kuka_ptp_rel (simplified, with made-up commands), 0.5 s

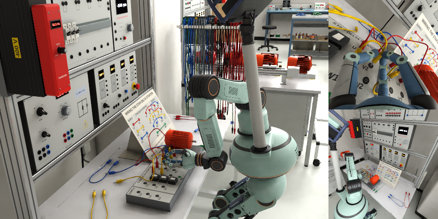R joints -67 58 131 69 -95 89, 303 289 97, 99 -2 -14, 0 -99 16, 5, tips 0 -21 146, 5 1 147, -6 3 147. Torso joints 219. Base. Camera -184 1589 881, 33 -87 -36, -94 -34 -3

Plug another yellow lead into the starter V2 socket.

PTP_REL {A1 0.97, A2 1.05, A3 -0.50, A4 -0.91, A5 -0.36, A6 0.45}
GRIP(10.2)
